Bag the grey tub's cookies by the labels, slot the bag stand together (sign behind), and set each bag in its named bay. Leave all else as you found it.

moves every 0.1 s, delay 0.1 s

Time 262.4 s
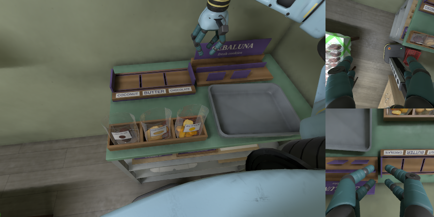C558 R543588366500600500401500490022t518481631i519519631m481519631r481481631e597545311 L404552269500600500594500534112t519566631i519434631m481434631r481566631e381533206 E480557

R534500491500506500500 B500502526
R533500491500506500500 B500501526
R534499490500506500500 B500502526
R534499489499507500500 B499501526
R535499488499507500500 B499502527
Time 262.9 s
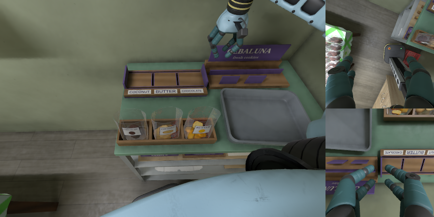C558 R557589362499600501400499499022t518481631i519519631m481519631r481481631e605547304 L404552269500600500594500534112t519566631i519434631m481434631r481566631e380533206 E480557

R534499487500507500500 B500501527
R534500487500506499500 B500502527
R533500487500506499500 B500501526
R533500487499506499500 B499502527
R533499485500507500500 B500501527
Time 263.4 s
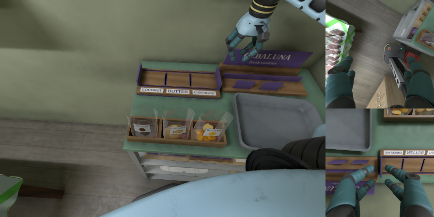C558 R571589358500600500400500508022t518481631i519519631m481519631r481481631e613549295 L404552270500600500594500534112t519566631i519434631m481434631r481566631e380533206 E480557

R533499484500507500500 B500502526
R532499484500507500500 B500501526
R531500485500506500500 B499502526
R530500484500506500500 B499501526
R529499483500506500500 B499502524
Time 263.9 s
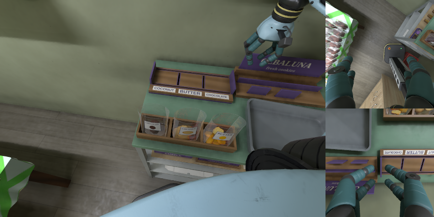C558 R583589352500600501401499516022t518481631i519519631m481519631r481481631e618551286 L404552270500600500594500534112t519566631i519434631m481434631r481566631e380533207 E480557

R528499483499506500500 B500501524
R528499483499506499500 B500501524
R527500483499506499500 B500501524
R526500483500506499500 B499502523
R525499482500505500500 B500501522
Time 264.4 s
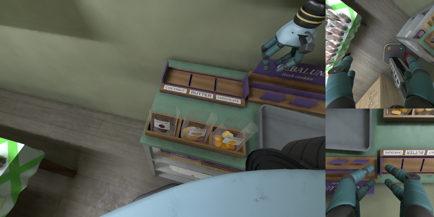C558 R595589345500600500403500526022t518481631i519519631m481519631r481481631e622554276 L404552270500600500594500534112t519566631i519434631m481434631r481566631e380533206 E480557

R523499482500505500500 B500501521
R523500483500505500500e504507481 B500501520
R522501485500505500500e503509483 B499501520
R520500484500505500500 B499501519
R519499484500504500500 B500501518
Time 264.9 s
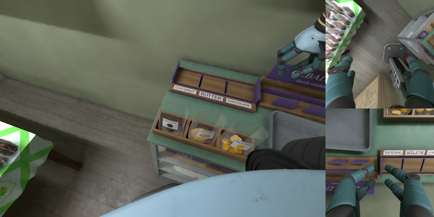C558 R604589339500600500405499532022t518481631i519519631m481519631r481481631e624557268 L404553270500600500594500534112t519566631i519434631m481434631r481566631e380533206 E480557

R518499485500504500500 B500501516
R516499486500504500500 B500501516
R516500487500504500500 B500501515
R515499487500504499500 B500501514
R513499487 B500501512
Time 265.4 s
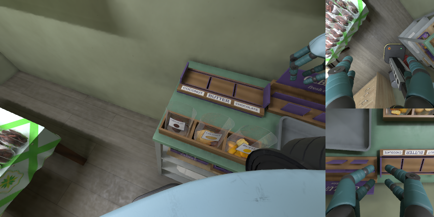C557 R611589334499600501407499537022t518481631i519519631m481519631r481481631e625559262 L404553270500600500594500534112t519566631i519434631m481434631r481566631e380533207 E480557

R512499488500503499500 B500501512
R511499489 B500500511
R509499491500502500500 B499500509
R508500492500502500500 B499500507
R507500493500502500500 B500501507
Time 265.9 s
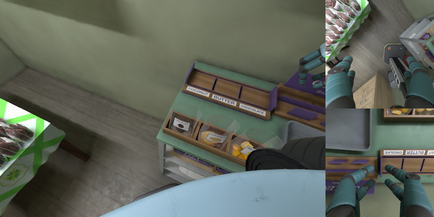C557 R616589329500600501409500541022t518481631i519519631m481519631r481481631e625560258 L404553270500600500594500534112t519566631i519434631m481434631r481566631e380533206 E480557

R506500493500502500500 B500501506
R504499495 B500500504
R503499496 B500500503
hold
hold
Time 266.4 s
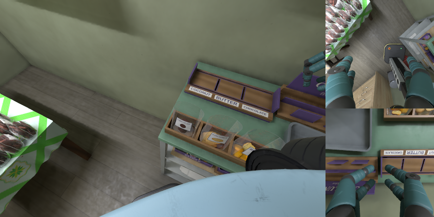C557 R618589328500600500409500542022t518481631i519519631m481519631r481481631e625560256 L404553270500600500594500534112t519566631i519434631m481434631r481566631e380533207 E480557

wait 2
E494498
E474493
E442484
E408475
E383468
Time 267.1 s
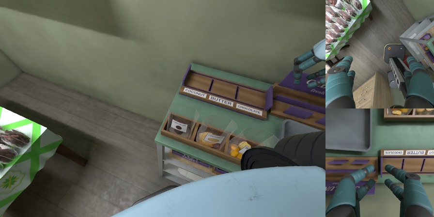C555 R605589341500600500405500531022t518481631i519519631m481519631r481481631e621561271 L400553257500600500589500545112t519566631i519434631m481434631r481566631e384534191 E473555

E376466
E387469
E416477
hold
hold
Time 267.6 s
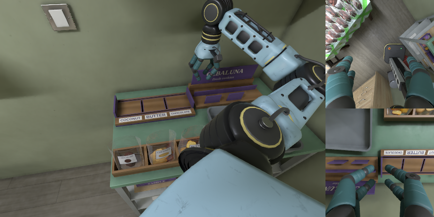C547 R536592376500600500402500479022t518481631i519519631m481519631r481481631e585563324 L401556200500600500554500584112t519566631i519434631m481434631r481566631e421537136 E443547

hold
hold
hold
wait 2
R506500507502508499500e502492499
R512501515503515498500e503488498
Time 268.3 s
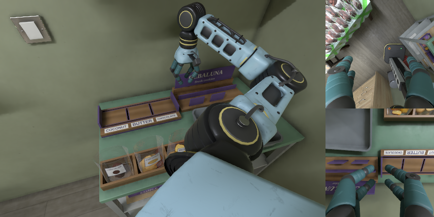C546 R524593378500600500404500471022t518481631i519519631m481519631r481481631e577564329 L403556192500600500547500588112t519566631i519434631m481434631r481566631e428537129 E438546

R517502521505521498500e504481498
R518502523505523498500e504481498
R518502523506524497500e501484499
R518501524506524497500
R518502524506524497500
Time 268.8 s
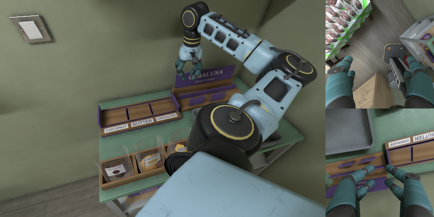C546 R531594387504600506400504501022t518481631i519519631m481519631r481481631e578557329 L403556192500600500547500588112t519566631i519434631m481434631r481566631e428537129 E438546

R518502524506524497500
R518502524506524497500
R518502524506524497500
R518502524506523497500
R518502523506523497500
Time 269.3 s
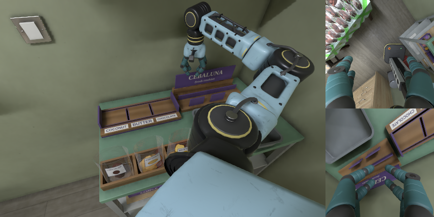C546 R537595397510599510405507532022t518481631i519519631m481519631r481481631e576556331 L403557192500600500547500588112t519566631i519434631m481434631r481566631e428537129 E438546

R518502523506523497500
R518502523506524497500
R517502524506524497500
R517502524506524497500
R517502524506523497500
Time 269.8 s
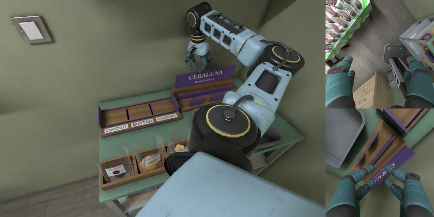C546 R545596408519597513424507564022t518481631i519519631m481519631r481481631e571555336 L403557192500600500547500588112t519566631i519434631m481434631r481566631e428537129 E438546

R518502523506523497500
R518502524506523497500
R518502524506524497500
R517504524506524497500
R517508523505523497500
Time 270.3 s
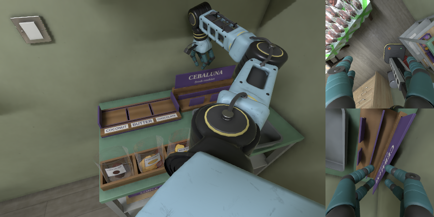C546 R553597418527595512450503586022t518481631i519519631m481519631r481481631e563555341 L403557192500600500547500588112t519566631i519434631m481434631r481566631e428537129 E438546

R514515518504519497500
R510520513504514498500
R506517507
R503509503502503499500
hold
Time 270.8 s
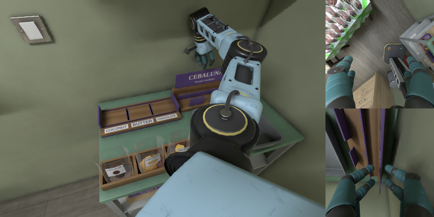C546 R558604425533594510470500596022t518481631i519519631m481519631r481481631e557556345 L404557192500600500547500588112t519566631i519434631m481434631r481566631e428537129 E438546

hold
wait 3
R500499498
R499499497
hold
hold
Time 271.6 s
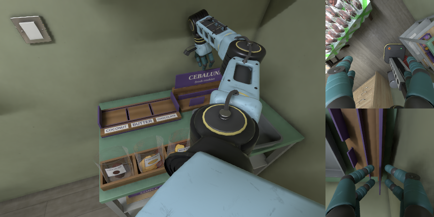C546 R557604425533594510470500596022t518481631i519519631m481519631r481481631e557556345 L404557192500600500547500588112t519566631i519434631m481434631r481566631e428537129 E438546

hold
R500508499
R501518499500501500500
R501527500
R501530500
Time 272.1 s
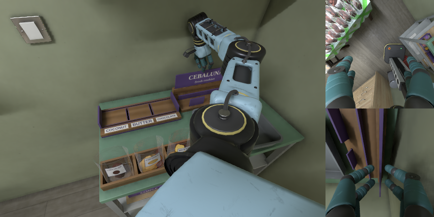C546 R557608425533594510471500596022t518481631i519519631m481519631r481481631e557556345 L404557192500600500547500588112t519566631i519434631m481434631r481566631e428537129 E438546

R500527500500501501500
R500522499
R500514498
hold
hold
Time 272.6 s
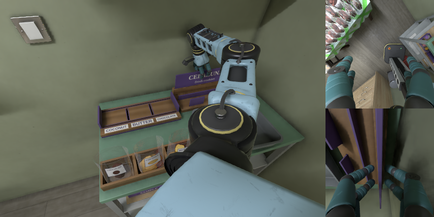C546 R557618425533594509472500596022t518481631i519519631m481519631r481481631e556557346 L404557192500600500547500588112t519566631i519434631m481434631r481566631e428537129 E438546

Rt500505500i500496500m500495500r500505500
hold
Rt500505500i500496500m500495500r500505500
Rt500505500i500496500m500495500r500505500
Rt500505500i500496500m500495500r500505500
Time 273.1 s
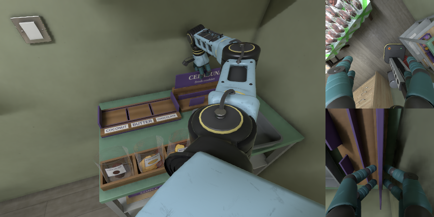C546 R557618425532594509472500596011t518487631i519514631m481514631r481487631e556557346 L404557192500600500547500588112t519566631i519434631m481434631r481566631e428537129 E438546

Rt500505500i500496500m500495500r500505500
Rt500505500i500496500m500495500r500505500
Ri500496500m500497500r500505500
Rt500501499i500499500m500498499r500501499
Rt500511495i500485493m500483492r500515492
Rt500520488i500472482m500470481r500529481
Rt500526483i500464473m500462471r500537472
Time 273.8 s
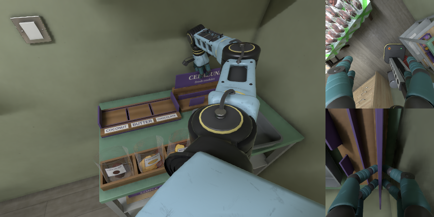C546 R557618425532594509472500596002t518492631i519510631m481510631r481492631e556557346 L404557192500600500547500588112t519566631i519434631m481434631r481566631e428537129 E438546

Ri500465474m500463472r500535473
Rt500524485r500535474
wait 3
R501486499
R500473499
R498456498
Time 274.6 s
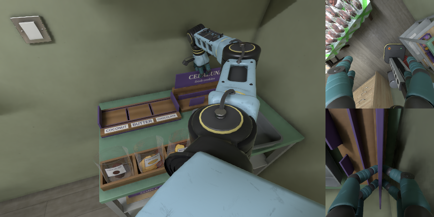C546 R557616425532594509472500596000t518493630i519509630m481509631r481493630e556557345 L404557192500600500547500588112t519566631i519434631m481434631r481566631e428537129 E438546

R492449495
R474456489500500499500
R455470483
R440484478500500498500
R434493476
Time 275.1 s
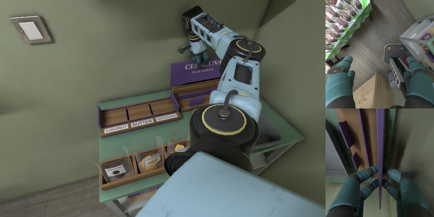C546 R545600421533594510472500596000t518494630i519509630m481509631r481493630e556556345 L403557192500600500547500588112t519566631i519434631m481434631r481566631e428537129 E438546

R432497475500500498500
R432499474
R432499474499500499500
R432499474499500499500
R431498475
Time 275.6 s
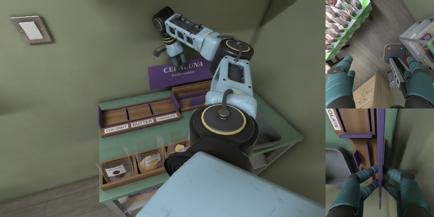C546 R521599413535593510472501596000t518494630i519509630m481509631r481493630e551557348 L404557192500600500547500588112t519566631i519434631m481434631r481566631e428537129 E438546

R431498475499500499500e459501510 Le500501500
R432498475499500499500
R433497475
R433497474500500498500
R433498475
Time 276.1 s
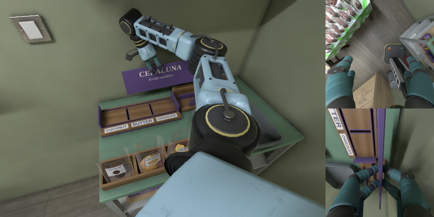C546 R493599403537593508472502596000t518494630i519509630m481509631r481493630e535557352 L404556192500600500547500588112t519566631i519434631m481434631r481566631e429537129 E438546

R436498476
R441498478499500499500e448497495
R451498481e453495493
R460498484e461494492 Le500498501
R475499489
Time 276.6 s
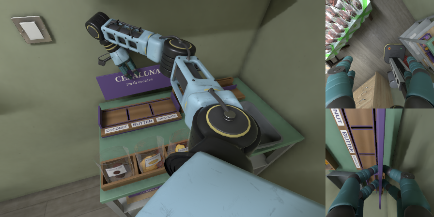C546 R467599394539592507472504596000t518494630i519509630m481509631r481493630e511557350 L404557192500600500547500588112t519566631i519434631m481434631r481566631e429537129 E438546

hold
hold
hold
hold
hold
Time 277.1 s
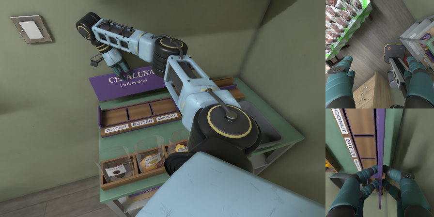C546 R463598393538592508472504596000t518494630i519509630m481509631r481493630e508556350 L404556192500600500547500588112t519566631i519434631m481434631r481566631e429537129 E438546

hold
hold
hold
R502499499
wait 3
R504501492499500499500
R506505485497500498500e507499502 Le499500501
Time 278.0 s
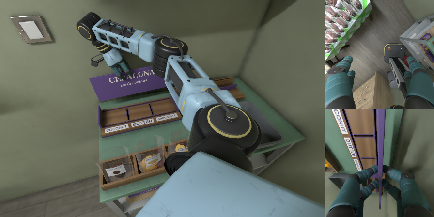C546 R463599393539592508472504596000t518494630i519509630m481509631r481493630e508556350 L404556192500600500547500588112t519566631i519434631m481434631r481566631e429537129 E438546

R505512485e508500501
R503517489
R500521494
R498522497
R499521499
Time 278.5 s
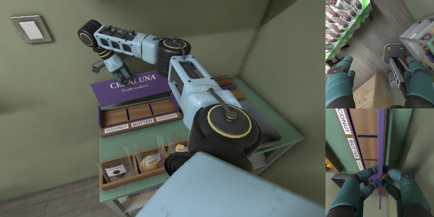C546 R464605389540591505472507596000t518494630i519509630m481509631r481493630e510558351 L404557192500600500547500588112t519566631i519434631m481434631r481566631e429537129 E438546

R501518500
R503512500t500523486m500463471
R503505500
hold
hold
